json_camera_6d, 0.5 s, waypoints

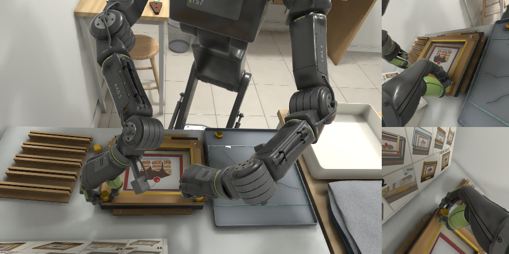R -207 167 627, -8 67 74, -97 13 -22, 15, tips 18 32 124, 26 61 125, 5 63 125, -9 41 57, -21 41 52. L 18 166 654, -9 65 75, 81 48 -32, 0, tips 28 -51 118, 23 -59 125, 6 -58 124, -10 -42 57, -22 -41 51. Base. Camera 1452, 9 -66 -75
{"right": {"position": [-0.207, 0.167, 0.627], "rotation": [0.238, 0.732, -0.638, -0.968, 0.126, -0.217], "gripper": 0.015, "thumb": [0.018, 0.032, 0.124], "index": [0.026, 0.061, 0.125], "middle": [0.005, 0.063, 0.125], "ring": [-0.009, 0.041, 0.057], "little": [-0.021, 0.041, 0.052]}, "left": {"position": [0.018, 0.166, 0.654], "rotation": [0.576, -0.581, 0.575, 0.812, 0.485, -0.324], "gripper": 0.000, "thumb": [0.028, -0.051, 0.118], "index": [0.023, -0.059, 0.125], "middle": [0.006, -0.058, 0.124], "ring": [-0.010, -0.042, 0.057], "little": [-0.022, -0.041, 0.051]}, "base": [0.000, 0.000, 0.000]}

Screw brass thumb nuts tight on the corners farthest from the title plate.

{"right": {"position": [-0.210, 0.165, 0.631], "rotation": [0.219, 0.740, -0.636, -0.972, 0.111, -0.206], "gripper": 0.033, "thumb": [0.010, 0.022, 0.123], "index": [0.027, 0.072, 0.125], "middle": [0.007, 0.073, 0.125], "ring": [-0.009, 0.040, 0.060], "little": [-0.021, 0.040, 0.055]}, "left": {"position": [0.020, 0.170, 0.651], "rotation": [0.572, -0.579, 0.581, 0.816, 0.476, -0.328], "gripper": 0.039, "thumb": [0.012, -0.016, 0.124], "index": [0.024, -0.072, 0.125], "middle": [0.006, -0.071, 0.126], "ring": [-0.010, -0.041, 0.065], "little": [-0.021, -0.039, 0.059]}, "base": [0.000, 0.000, 0.000]}
